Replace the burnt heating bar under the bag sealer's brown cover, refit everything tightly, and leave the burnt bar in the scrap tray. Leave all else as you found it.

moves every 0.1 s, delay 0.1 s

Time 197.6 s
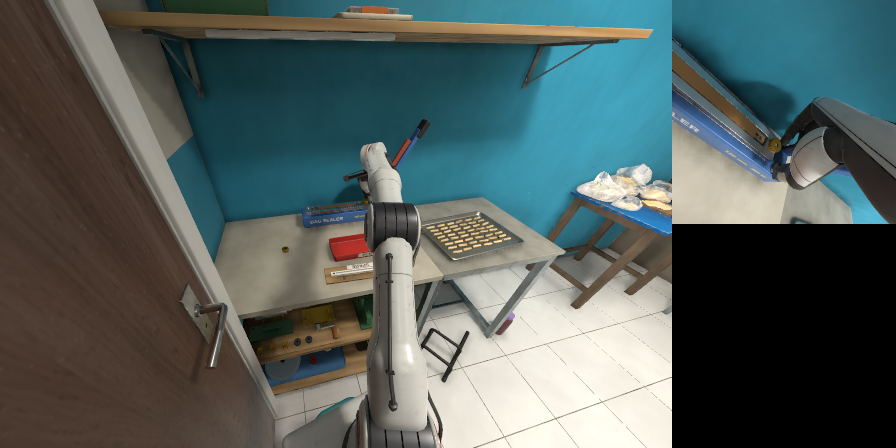C536 R536627478527596506481499598021t520537676i521597678m509562606r486557594l469556584e523562339

R475499514t502499500i502494499
R492499526i501497499
R514500522t501500500
R531500510
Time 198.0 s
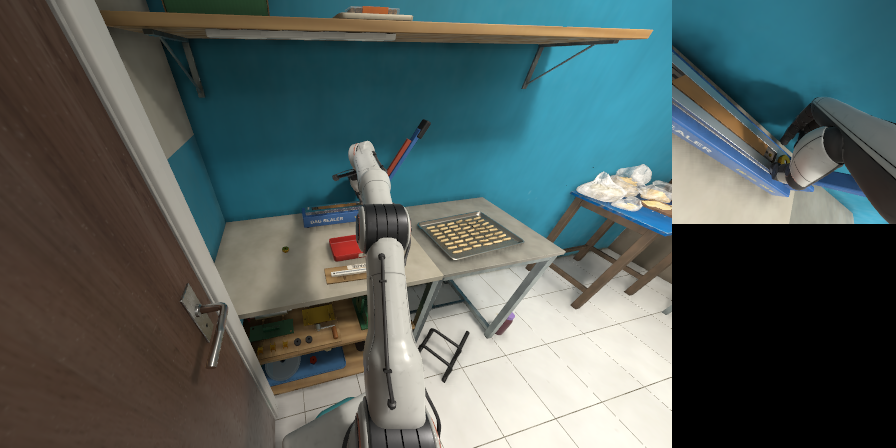C536 R527627483528596505481500598022t521536676i522597678m509562605r486557594l469556584e520568344

R531498493t496503500
R521500480t491508499
R500498474
R479498480t500501499
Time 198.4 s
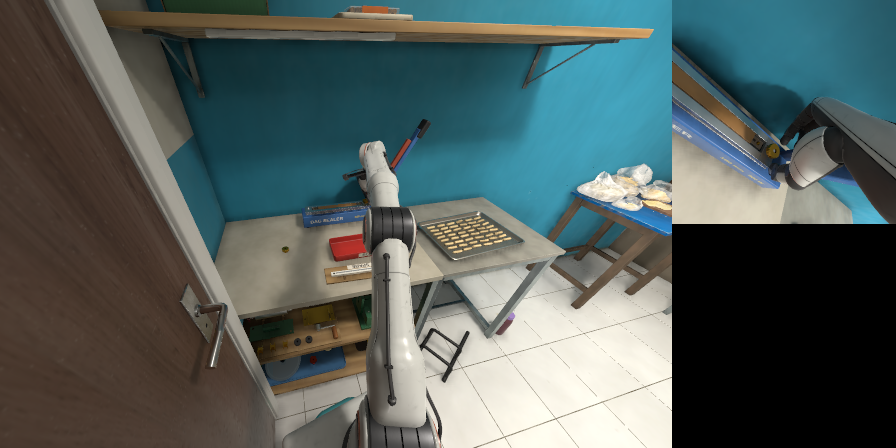C536 R536628481527596505481500598023t521535677i522597678m509562606r486557594l469556584e523567342

R468499493t501500500
R474500512
R490499525i500497500
R512500522
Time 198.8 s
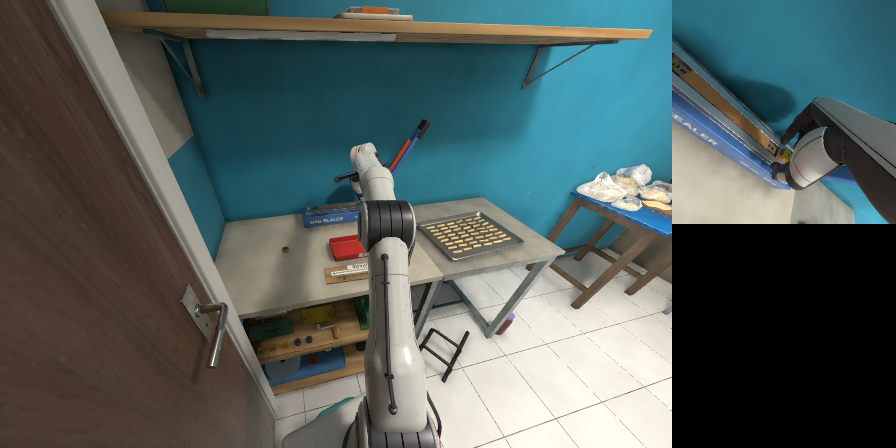C536 R527627479528596506481499598022t521536677i522598678m509562605r486557594l469556584e520563340

R530499512i499500500
R531498495
R522500481t491507499
R503498474t496505499
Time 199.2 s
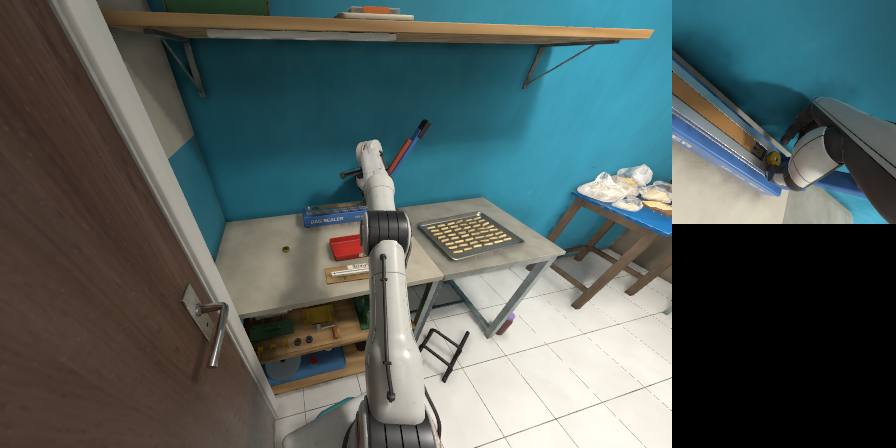C536 R535627484527596505481501598026t524532677i521598678m509562606r486557594l469556584e523571346

R481498479t499501500
R468499492t501500500
R473500511i501495500
R487499525i501496500
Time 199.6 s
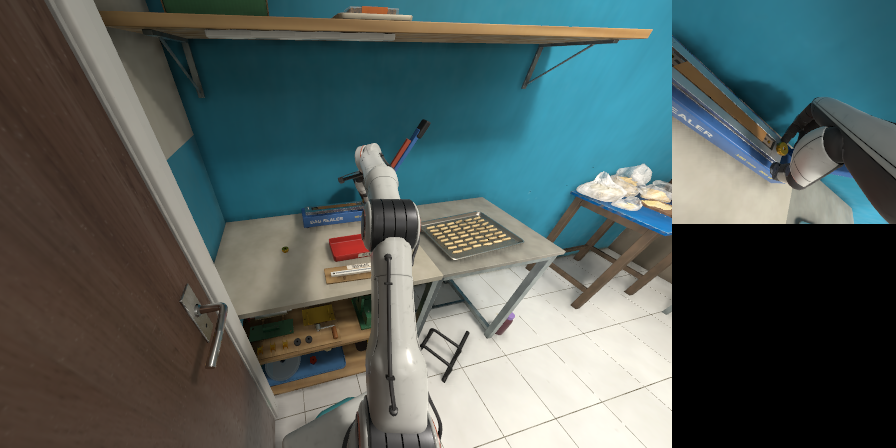C536 R531627477527596506481499598025t520536677i520602679m509562606r486557594l469556584e521561338

R510499523
R530499513i500499500
R532498496
R524501482t491506499
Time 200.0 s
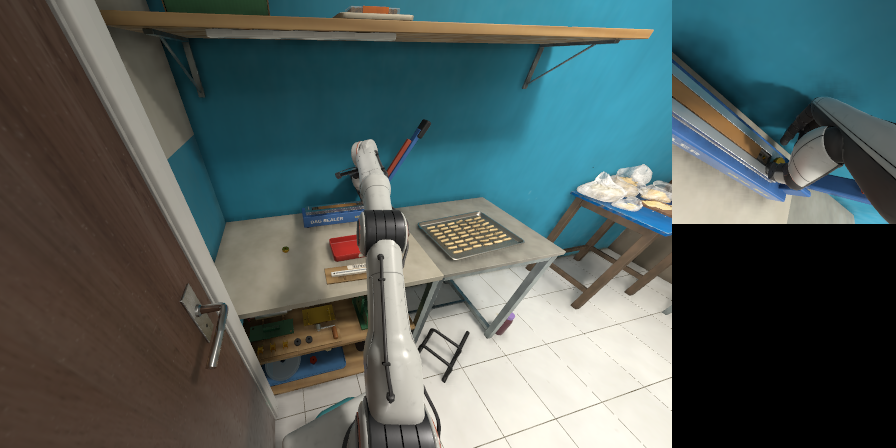C536 R531627485527596505481501598028t530530678i522597678m509562605r486557594l469556584e522573347

R505498474t495506499
R483497479t499501500
R468499490
R472500509t501499500
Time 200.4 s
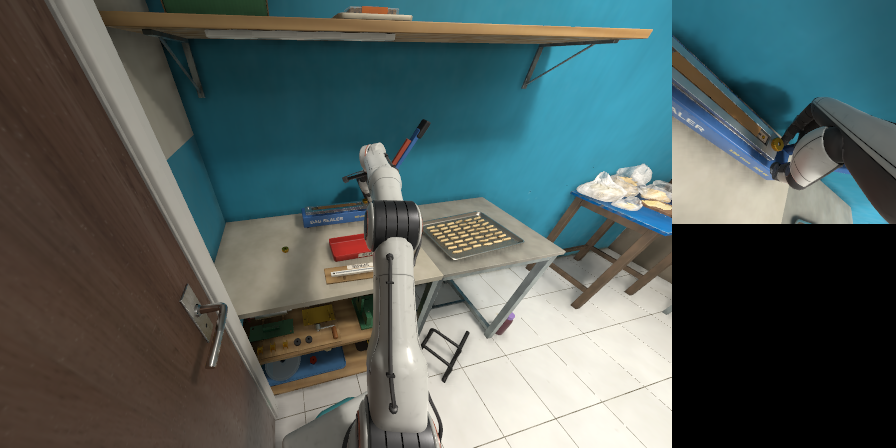C536 R535627477527596506481499598022t520536677i521598679m509562605r486557594l469556584e522561338

R486499524i500496499
R508500524
R528500514
R532497498i500501500
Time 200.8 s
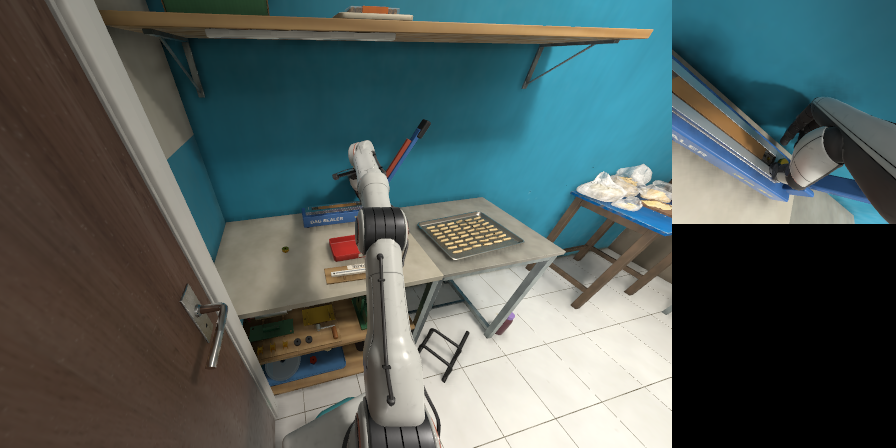C536 R528628484527596505481501598024t523534677i521597678m509562606r486557594l469556584e520571346

R524500483t491507499
R507499475t496507499
R485498478t500502500
R469498488t501500500i500499500
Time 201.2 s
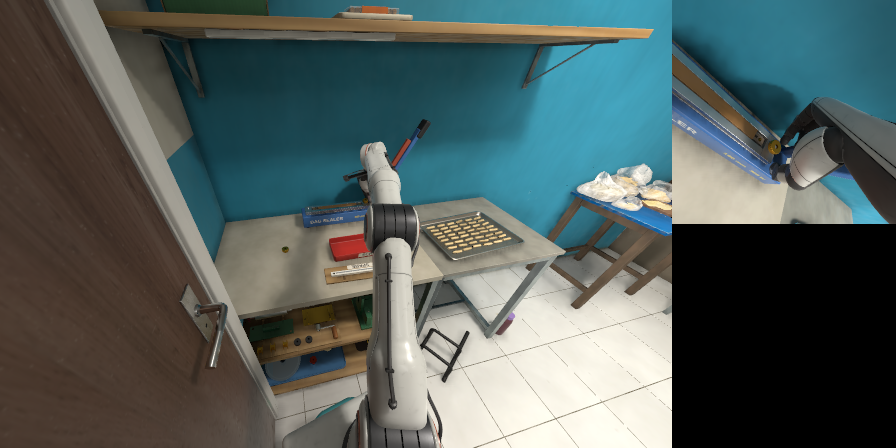C536 R536627479527596506481500598022t520536677i522598678m509562606r486557594l469556584e523564340

R471499507t501499500
R483499523i500494499
R505500526i499498500
R526500516i499500500
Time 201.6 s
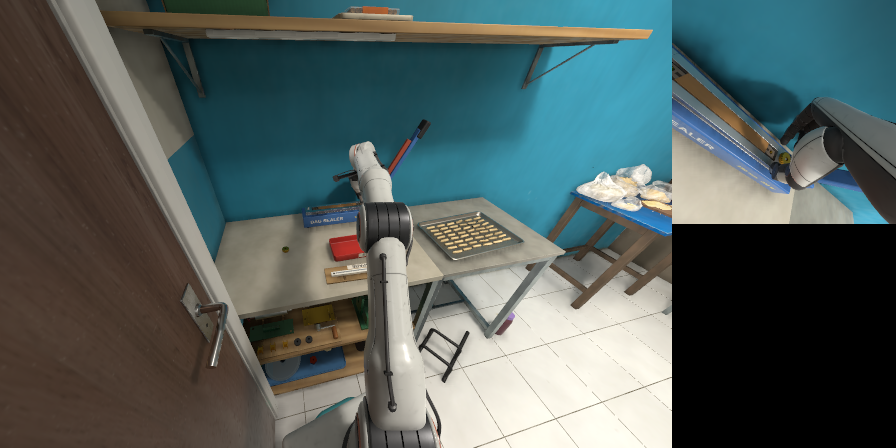C536 R527627481528596506481500598022t521536676i522597678m509562606r486557594l469556584e520566343

R532498499
R526500485t491506500
R509499475t494507499
R487498477t499502500
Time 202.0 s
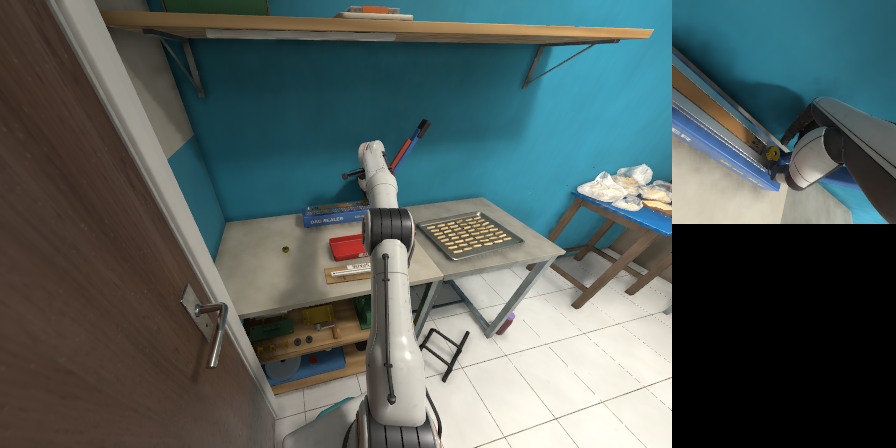C536 R536627482527596505481500598024t521535677i521598678m509562606r486557594l469556584e523568344

R470498487t501500500
R470500505t502499500i501497499
R482499522i501494499
R503500526i500498500
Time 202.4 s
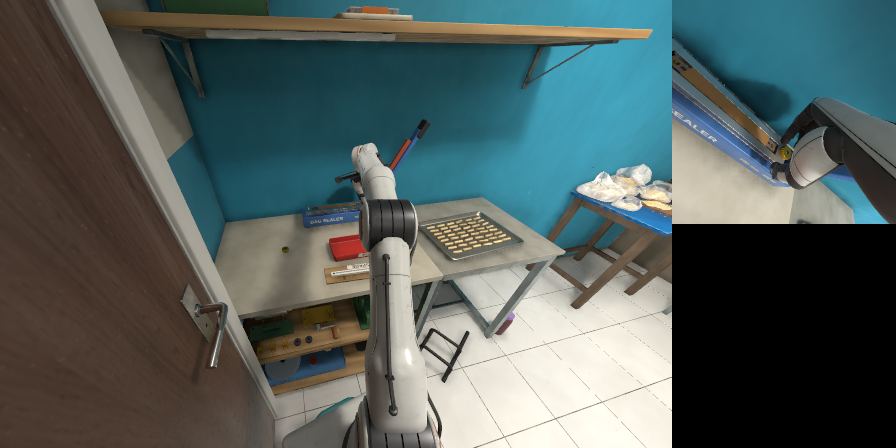C536 R528627478527596506481499598022t521536677i521599678m509562606r486557594l469556584e520562339

R524500517
R531498508
R523500504t492504499
Rt492510499
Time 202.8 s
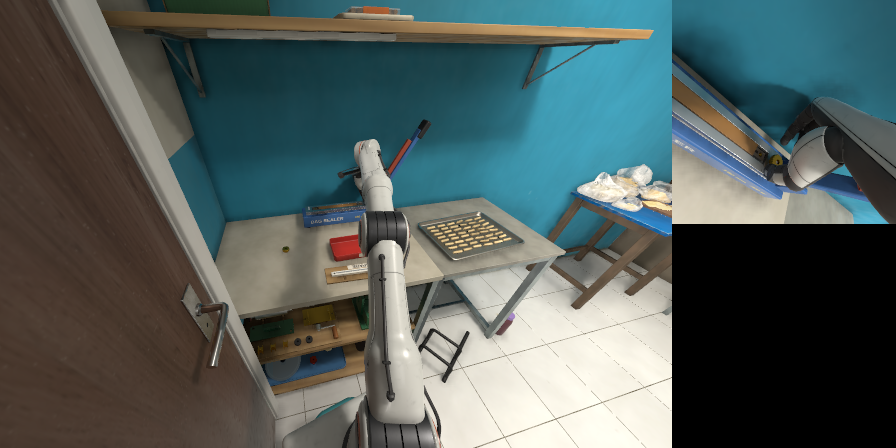C536 R533627485527596504481501598031t527527678i521597678m509562605r486557594l469556584e523574348

Rt496509499
hold
R501499493t501505499
R504499481
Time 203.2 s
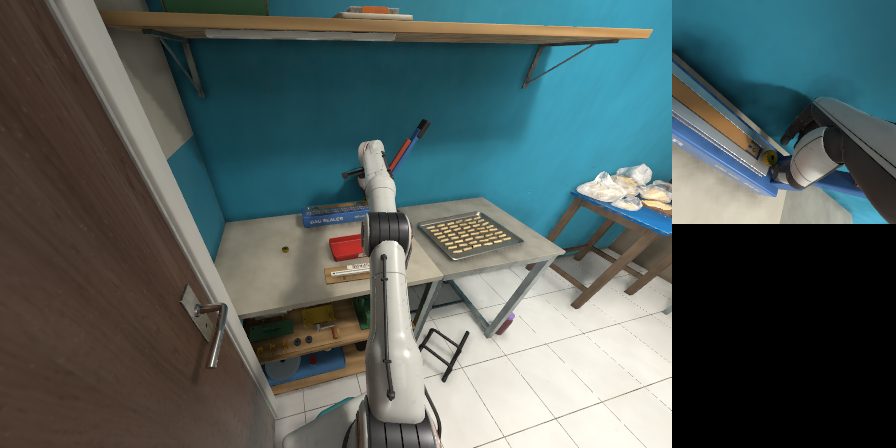C536 R535627486527596505481500598021t518537677i521597678m509562605r486557594l469556584e523575348

R505497472t503501500
R490497475t502497501
R471499486t502496501
R469501504
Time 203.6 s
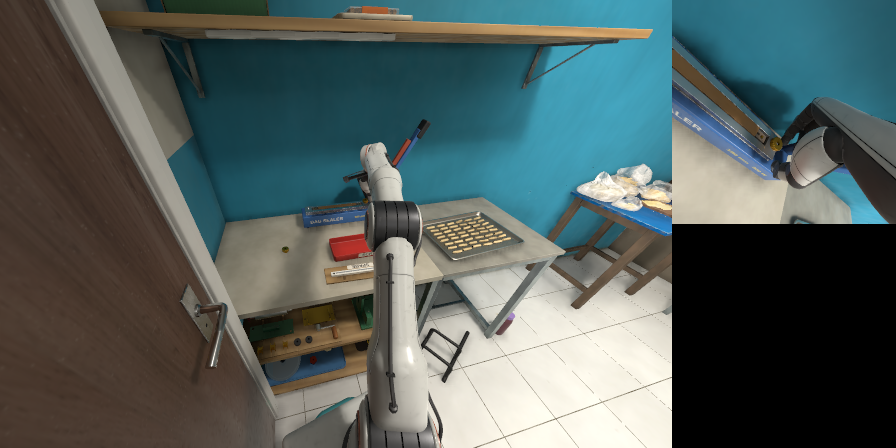C536 R535627477527596506481499598020t520539676i521599679m509562606r486557594l469556584e523561338

R480500521i501494499
R501500526
R522500518i500499500
R532498503
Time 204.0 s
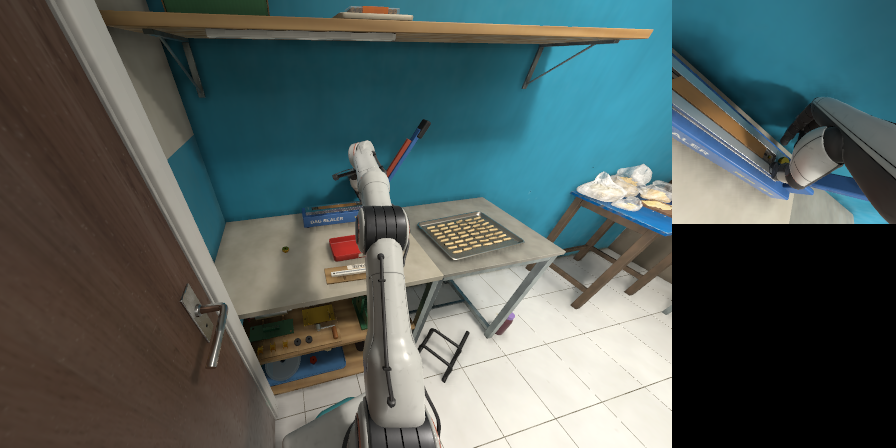C536 R527627483528596505481500598022t522536677i521597678m509562605r486557594l469556584e520570345

R527500487t493504499
R513500476t493508498
R491498476t498502499
R472498484t499500500
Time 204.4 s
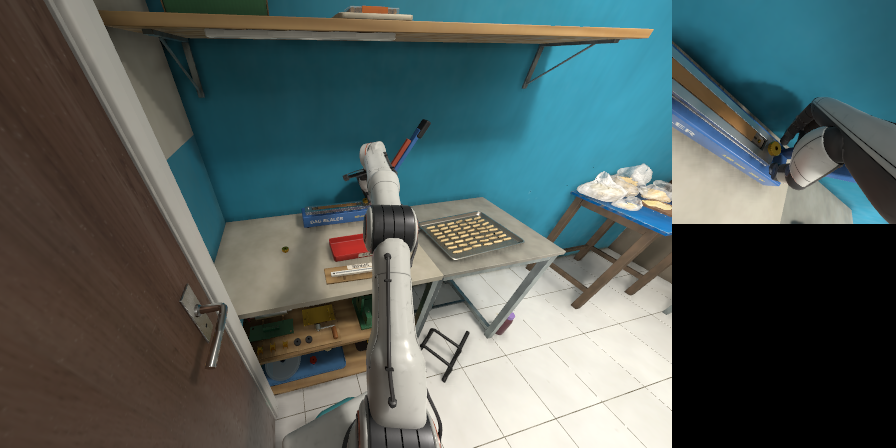C536 R536627479527596505481500598022t521536677i521597678m509562605r486557594l469556584e523565341

R469499502t501499500i500499499
R480500519i501494499
R499500526t501500500i500498499
R520500519
